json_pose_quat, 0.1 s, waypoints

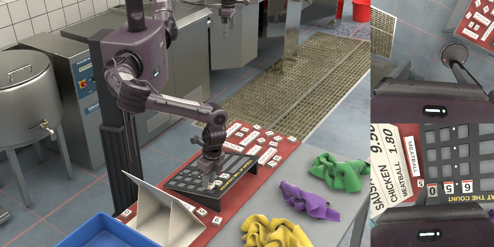R 451 -337 117, -12 -5 -99, 33 94 -8, 25. L 311 459 403, 0 0 -100, 0 -100 0, 110. Base. Camera 852 -1497 1145, -32 78 -53, 94 35 -6
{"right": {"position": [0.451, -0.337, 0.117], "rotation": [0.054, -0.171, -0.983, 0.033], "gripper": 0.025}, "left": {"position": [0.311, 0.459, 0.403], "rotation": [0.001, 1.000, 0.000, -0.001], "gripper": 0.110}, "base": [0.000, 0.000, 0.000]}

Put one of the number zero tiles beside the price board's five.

{"right": {"position": [0.453, -0.335, 0.117], "gripper": 0.016}, "left": {"rotation": [0.001, 1.000, 0.000, 0.000]}}
